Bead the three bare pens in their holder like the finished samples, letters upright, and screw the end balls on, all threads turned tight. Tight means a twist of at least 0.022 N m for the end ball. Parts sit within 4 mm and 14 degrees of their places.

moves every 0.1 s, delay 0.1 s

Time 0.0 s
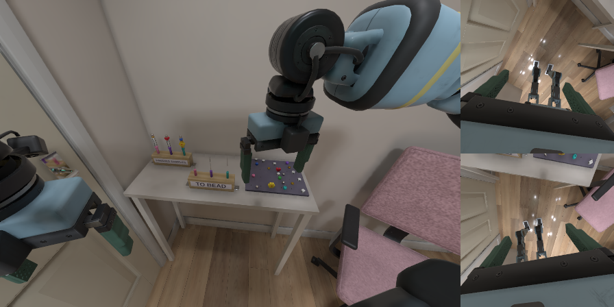C536 R521558309500600501597500525110e597517301 L445564272500600500597500525110e376509238

hold
B500498503
B500494510
B501487519
B502480529
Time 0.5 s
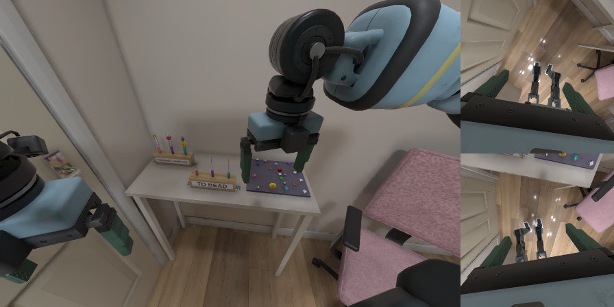C536 R521558310500600501597500526110e597517303 L445564271500600500596500526110e378509236

B503475537
B503471544
B503468549
B503466552
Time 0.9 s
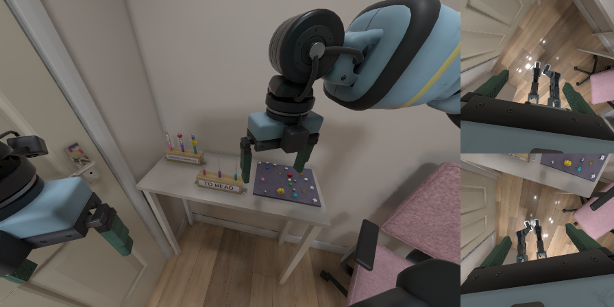C536 R521558312500600501595500530110e597517308 L447564270500600500595500530110e380509233

B504465553
B504466551
B504468548
B503471544
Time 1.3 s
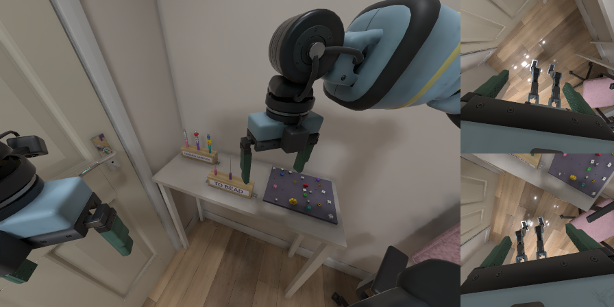C536 R523557311500600501596500529110e599516306 L449563270500600500596500529110e381508233

B502476538
B502481529
B501487520
B500493510
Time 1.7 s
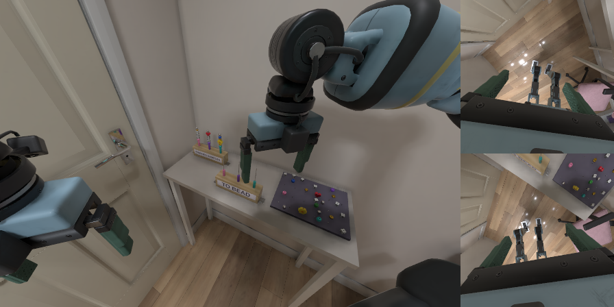C537 R522557311500600501597500526110e597516304 L446563272500600500597500526110e377508237

hold
hold
hold
hold
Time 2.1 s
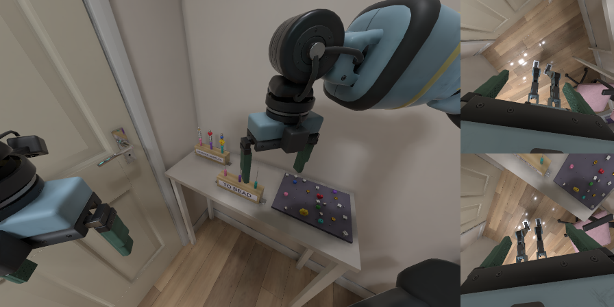C537 R522557310500600501597500525110e597516302 L446563273500600500597500525110e377508239

hold
hold
hold
R500501501
R501504509502502500500
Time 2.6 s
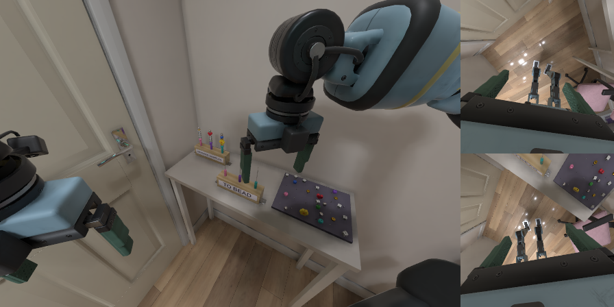C537 R522557310500600501597500525110e597516302 L446563273500600500597500525110e377508239

R503508519504504500500
R505514531506507500500
R507519541508509500500
R508521547509510501500e503510502
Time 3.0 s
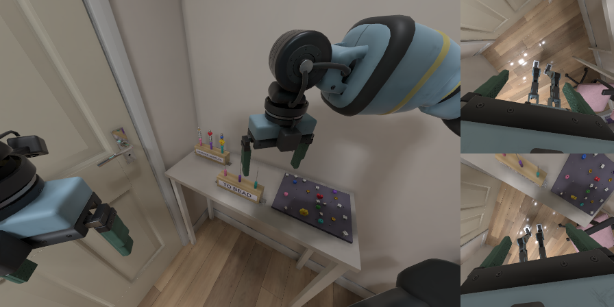C537 R524563323500600509599498515110e598520303 L446563273500600500597500525110e377508239

R508521549510510501500e503509502
R509521549510510500500e501509503
R509521549510510500500
R508522550511510500500
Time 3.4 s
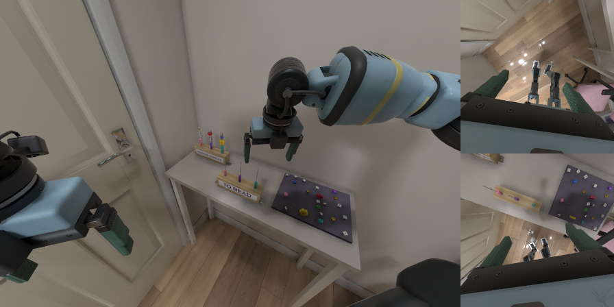C537 R528572344502597523600497500110e599524305 L446563273500600500597500525110e377508239

R508521549511510501500
R508520548510510501500
R508519545509510500500
R506514534508508500500
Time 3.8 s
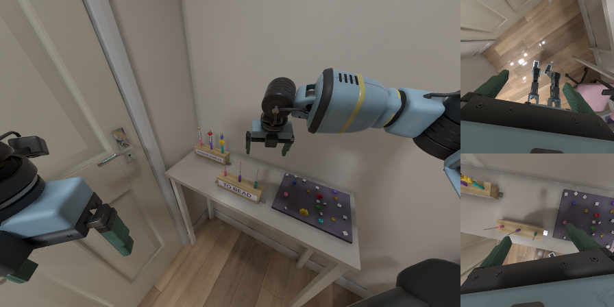C537 R532581364507593536599499485110e596530308 L446563273500600500597500525110e377508239

R504510523505505500500
R501504511503502500500
R500501503
hold
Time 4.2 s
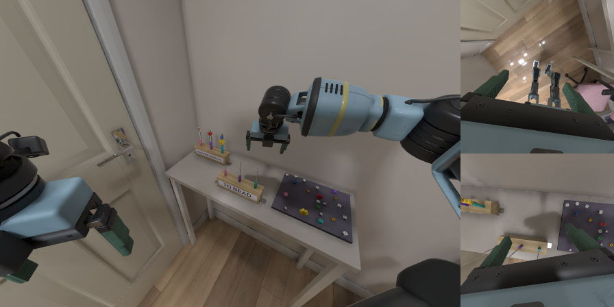C537 R533584370509591540598499480110e594531309 L446563273500600500597500525110e377508239

hold
R502492498
R507486495
R518494487502502500500e520493489
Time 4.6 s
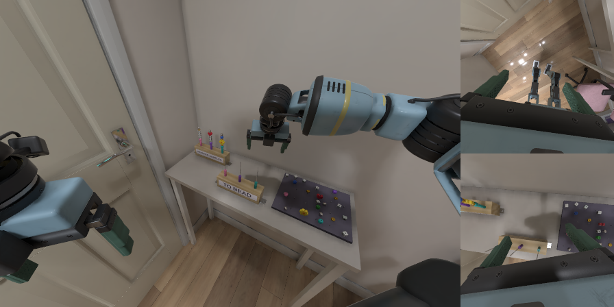C537 R535580369509591540598500480110e596530308 L446563273500600500597500525110e377508239

R530508479505505499500e531502485
R536517474506506499500e536509482
R538520473505506499500e536511480
R538522473505505498500e535512478
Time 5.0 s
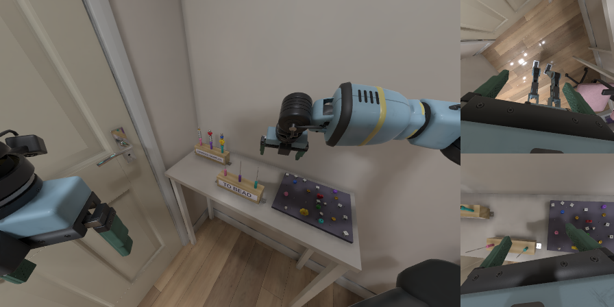C537 R548586357512588546597500474110e611532299 L447563270500600500596500526110e378508235

R538523473505505498500e533515477
R538523472504506498500e532515475
R538521473505506498500
R537521474505505498500
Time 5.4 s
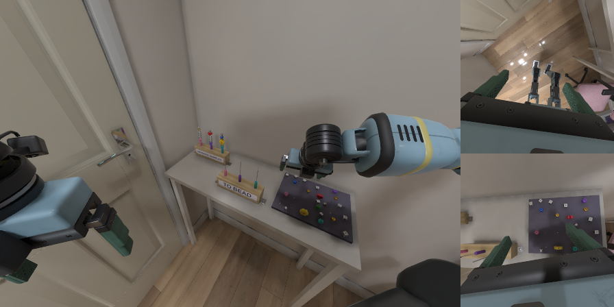C537 R565595347519583552594500465110e624539289 L446563273500600500597500525110e377508238

R533522476504505498500
R522521484
R510517493501501499500
R503511498
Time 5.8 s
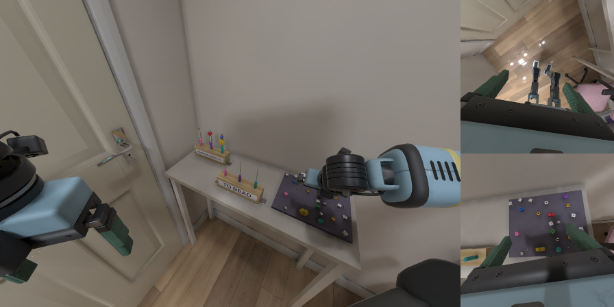C537 R575604340523581554592500461110e631544281 L446563273500600500597500525110e377508239

hold
hold
hold
R498491503500500500460
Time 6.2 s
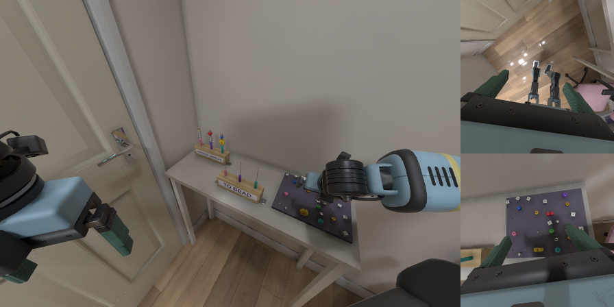C537 R575605339523581554592500461110e631544280 L446563273500600500597500525110e377508239

R497484505499502501460
R495490505495512503460
R494501506491523505500e479488526
R491511508488530508500e474492529
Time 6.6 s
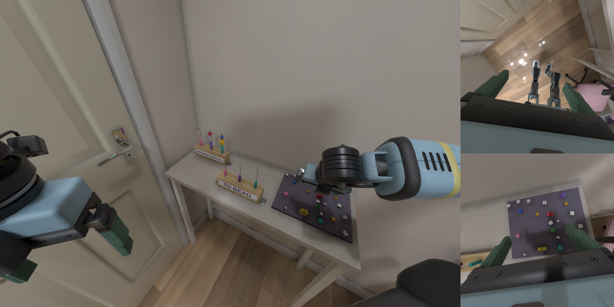C537 R573602342528585544584500445097e626541287 L446563273500600500597500525110e377508239

R489515510488532510460e474499527
R487518510489533512460e475504524
R486520510491533512460e478506520
R484517513493533514470
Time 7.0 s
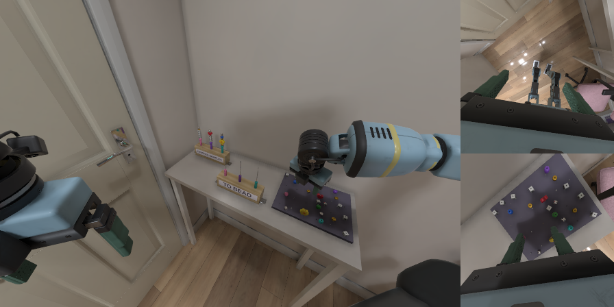C537 R568609345527595515549500413040e617542296 L447563270500600500596500526110e378508235

R484518513495533515500
R484518514497533515500
R484517514498532515500
R488514511500526512500
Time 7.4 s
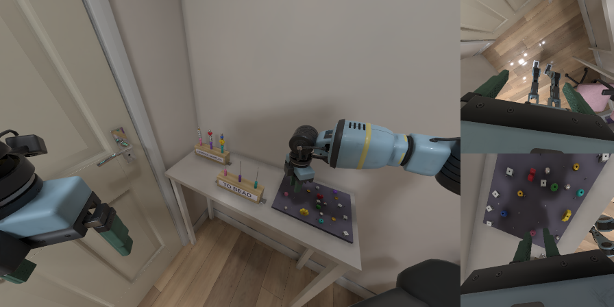C537 R560617351508600500502500400024e612547300 L447563270500600500596500526110e378508235

R492511507501519509500
R495512505501510505500
R498514503
R499510502
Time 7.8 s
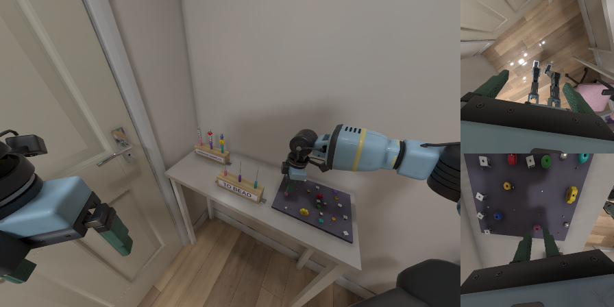C537 R558622353500600500484500401024e611550301 L447563270500600500596500526110e378508235

hold
hold
hold
R500506499
R500513499
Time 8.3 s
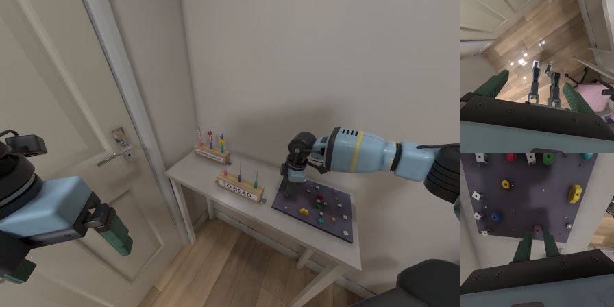C537 R558624353500600501484501401024e611551301 L447563270500600500596500526110e378508235

R500516500e497503502
R500514500
R500508500
hold
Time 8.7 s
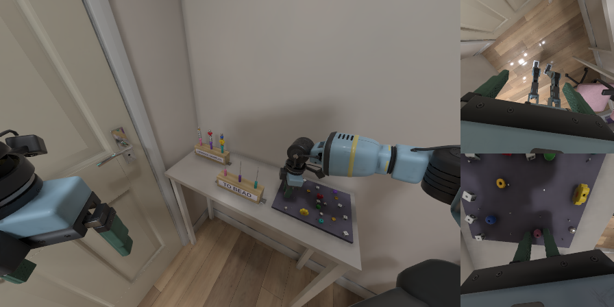C537 R558630353500600500484500401024e610552301 L447563270500600500596500526110e378508235

hold
R500500500
R500500500500500500494
hold
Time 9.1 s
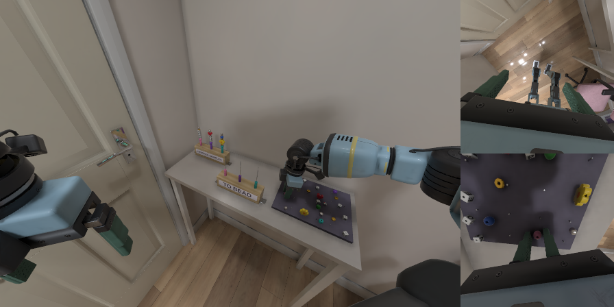C537 R558630353500600501484501401018e610552301 L447563270500600500596500526110e378508235

R500500500500500500494
hold
R500500500500500500495
hold
R500498500500500500495
R500490500
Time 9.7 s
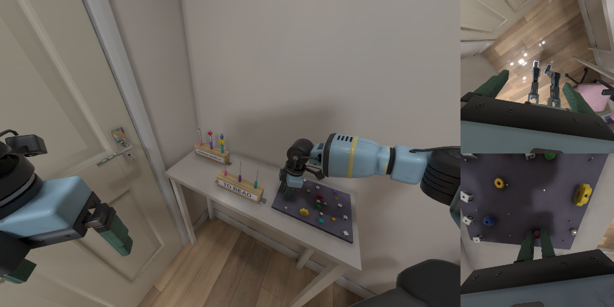C537 R558630353500600500484500401014e610552301 L447563270500600500596500526110e378508235

R499479500
R496469501
R492463502
R486463504
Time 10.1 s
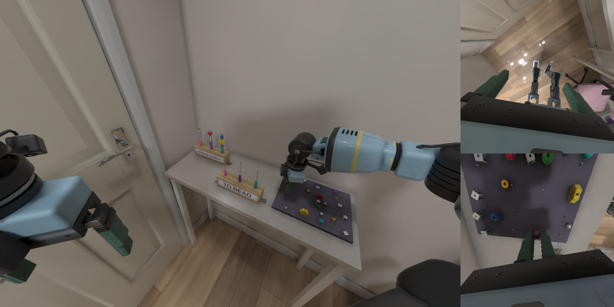C537 R556618353500600501484501401014e611548301 L447563270500600500596500526110e378508235

R480465506500497500500
R473469507500485500500
R467473509500472500500e474486514
R459475511500467500500
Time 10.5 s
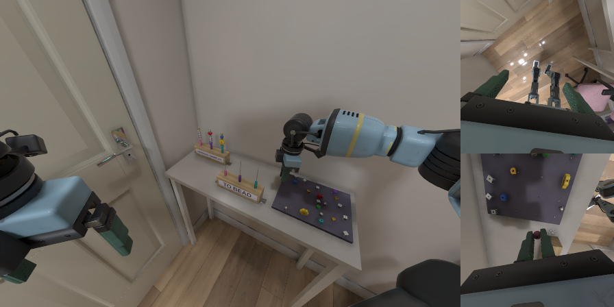C537 R547605356500600501499501400014e603543306 L447563270500600500596500526110e378508235

R453476513500469499500
R450477513500472500500
R450477513501472500500
R451477513501472500500
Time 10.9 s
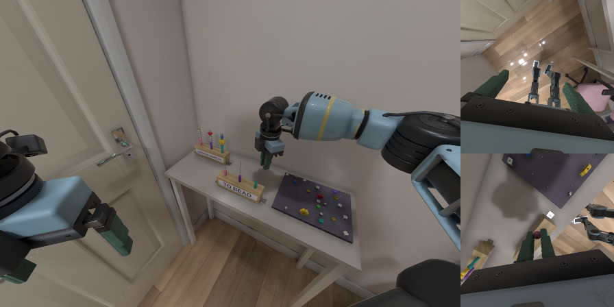C537 R527595361500600500543500410014e583539313 L447563270500600500596500526110e378508235

R451477513501472500500
R451477514500472500500
R452479514500472500500
R459491511501476500500
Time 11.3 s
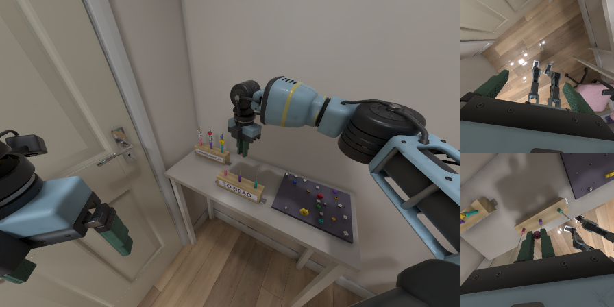C537 R506585367501600500576500435014e558536314 L447563270500600500596500526110e378508235

R469503508501482501500
R483513505501490501500
R494516503
R500511501
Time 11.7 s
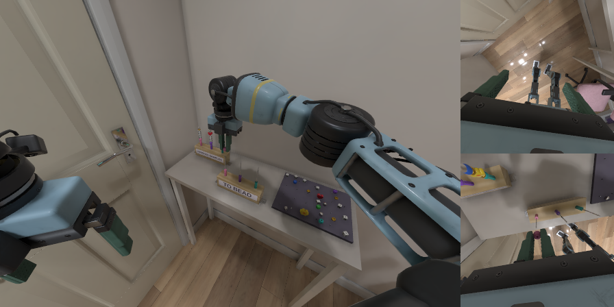C537 R495587370500600501589500454014e547538313 L447563270500600500596500526110e379508235

R501504500500500500500
hold
hold
hold
R500502500
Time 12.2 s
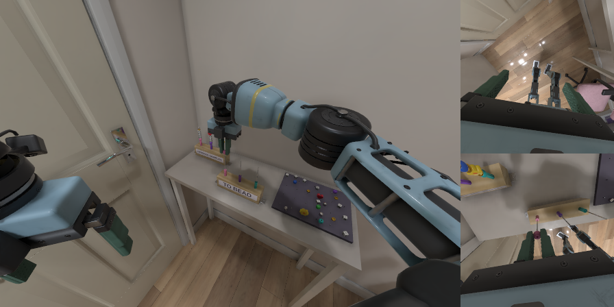C537 R495589370500600501589501454014e547539313 L447563270500600500596500526110e378508235

R500505500
R500506500
R500506500
R500506500
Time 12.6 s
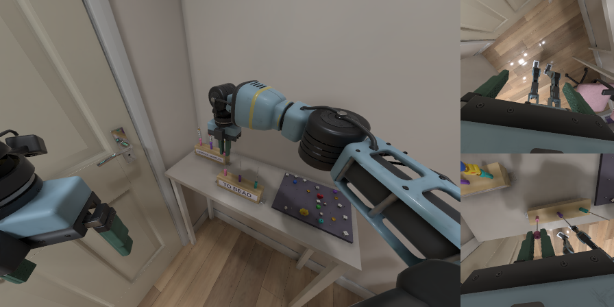C537 R495590370500600501589501454014e548540313 L447563270500600500596500526110e378508235

R500506500
R500505500
R500506500
R500506500
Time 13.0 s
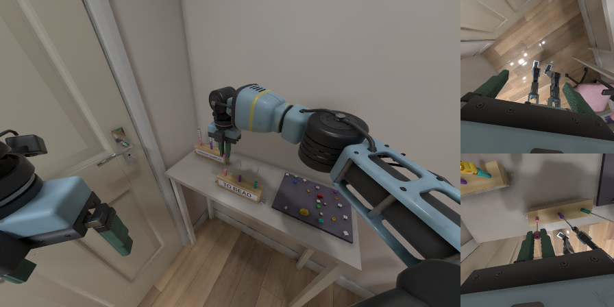C537 R495593370500600501589500454014e548541313 L447563270500600500596500526110e378508235

R500506500
R500506500
R500506500
R500506500
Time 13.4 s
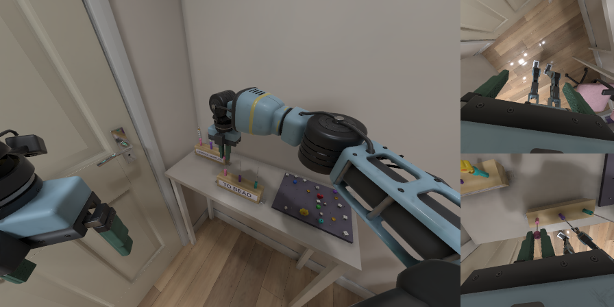C537 R495596370500600501589500454014e548542314 L447563270500600500596500526110e378508235

R500506500
R500506500
R500505500
R500505500
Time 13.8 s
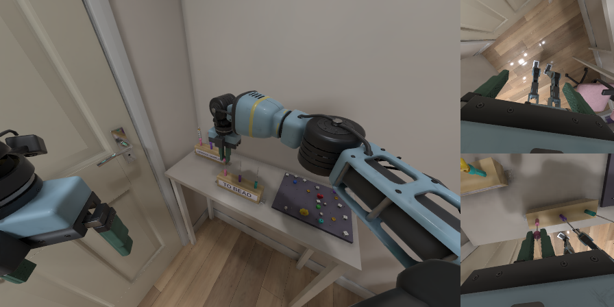C537 R495598370500600501589500454014e548544314 L447563270500600500596500526110e378508235

R500506500
R500506500
R500506500
R500506500
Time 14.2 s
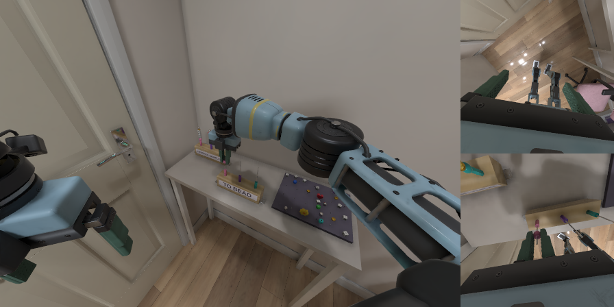C537 R495601370500600501589501454014e548545314 L447563270500600500596500526110e378508235

R500506500
R500506500
R500506500
R500506500
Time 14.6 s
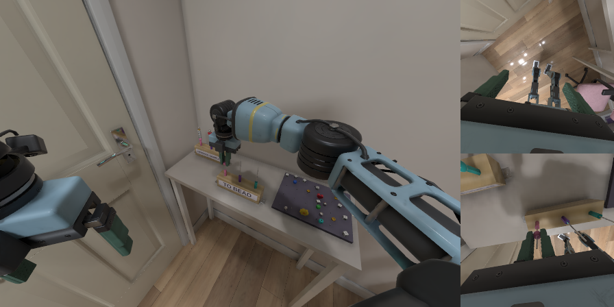C537 R495604370500600501589500454014e548546314 L447563270500600500596500526110e378508235

R500506500
R500506500
R500506500
R500506500
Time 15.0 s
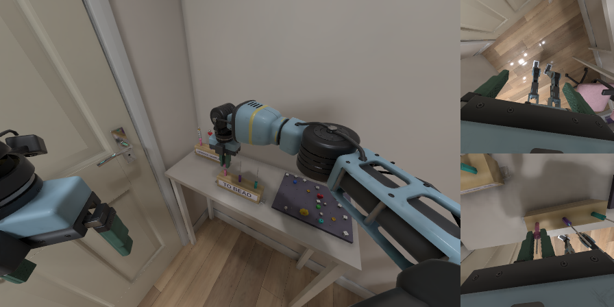C537 R495606370500600501589501454014e548548314 L447563270500600500596500526110e378508235

R500506500
R500505500
R500505500
R500505500
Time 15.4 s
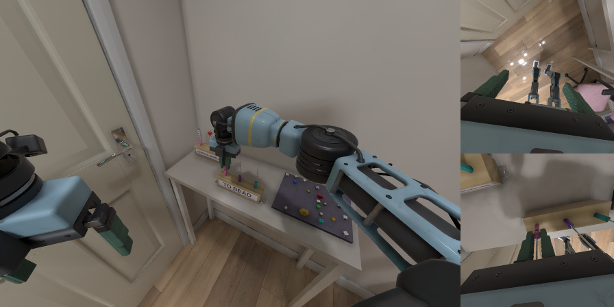C537 R495608370500600501589500454014e548549314 L447563270500600500596500526110e378508235

R500505500
R500503500
R500500500
hold
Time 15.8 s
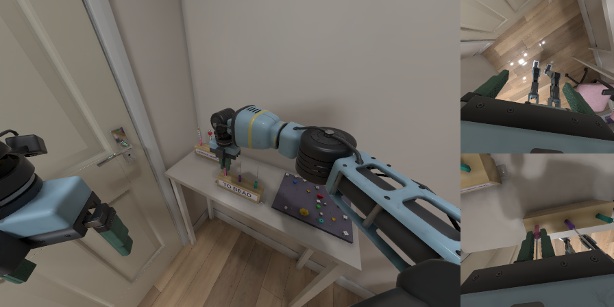C537 R495610370500600501589500454014e548549314 L447563270500600500596500526110e378508235

hold
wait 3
R500500500500500500510
R500500500500500500509
hold
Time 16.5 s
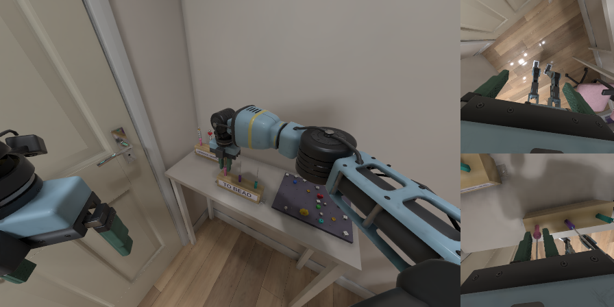C537 R495610370500600501589500454023e548549314 L447563270500600500596500526110e378508235

R500492500
R500482500
R500470500
R500462500
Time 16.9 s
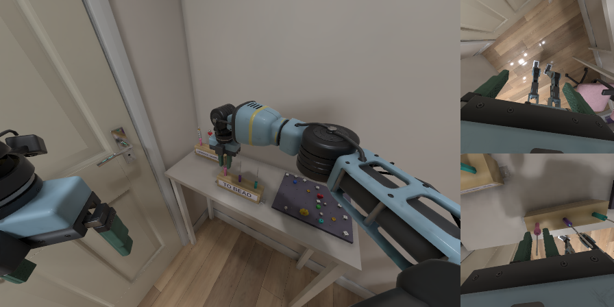C537 R495603370500600501589501454023e548546314 L447563270500600500596500526110e378508235

R501458501
R503459500
R518475500500503499500
R536495501501506499500
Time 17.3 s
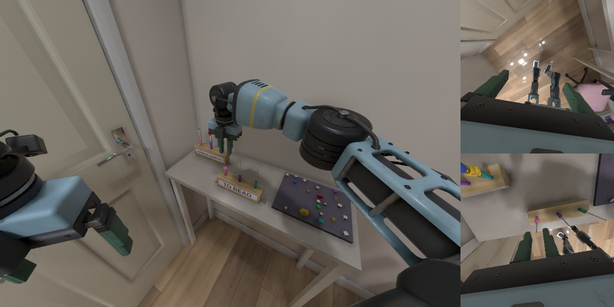C537 R498587370500600502588500453023e551538314 L447563270500600500596500526110e378508235

R549512502501508499500
R553519502501509499500
R553522501501509499500
R553522500501509499500
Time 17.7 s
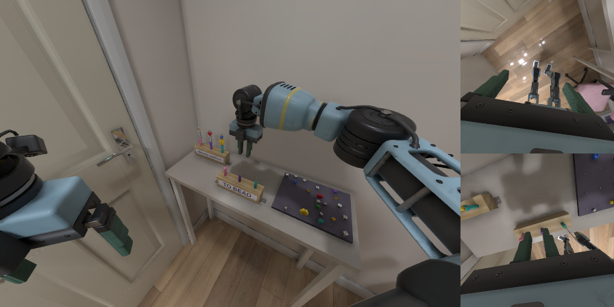C537 R519594371502600503581500442023e573541314 L447563270500600500596500526110e378508235

R554521501501509499500
R554521501501508499500
R553522501501508499500
R553522501501509499500e535506488
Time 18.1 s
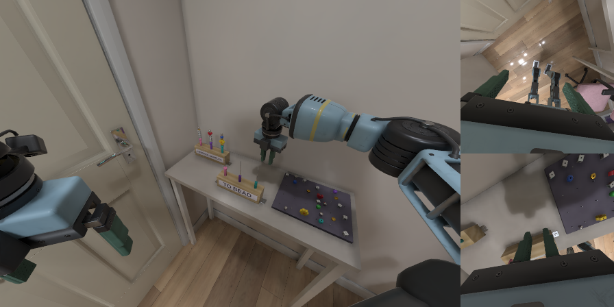C537 R543603371504600505573500432023e591545311 L447563270500600500596500526110e378508235

R553521501501509498500
R554521501501509498500
R553521501501509499500
R553522502502509499500
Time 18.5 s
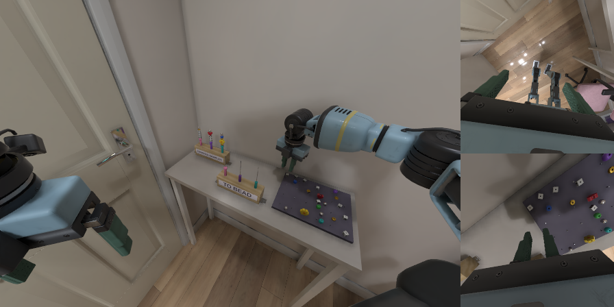C537 R566612371507600506563500423023e605548305 L447563270500600500596500526110e378508234

R547519501501508498500
R539517501501507498500
R526516501501504499500
R514517500
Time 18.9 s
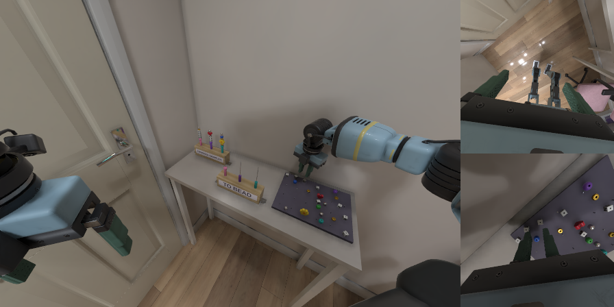C537 R583620372509599507555500417023e611551301 L447563270500600500596500526110e378508234

R505512500
hold
R500500500
hold
R500500500500500500497
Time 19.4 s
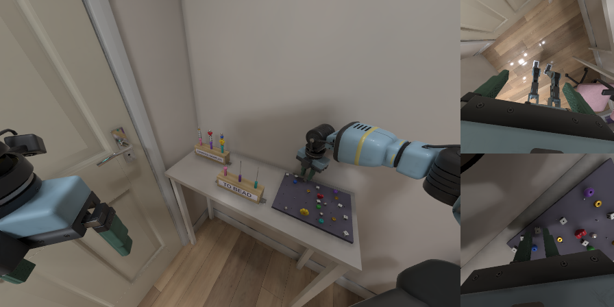C537 R585623372509599507555500417023e612552300 L447563270500600500596500526110e378508234

R500505500500499500500
R500512500500497500500
R500515499500497500500
R500515499500498500500
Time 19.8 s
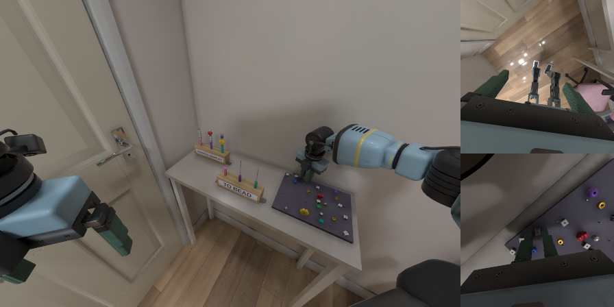C537 R585627372509599507558500418020e611554300 L447563270500600500596500526110e378508235

R500510500
hold
hold
R500500500500500500494
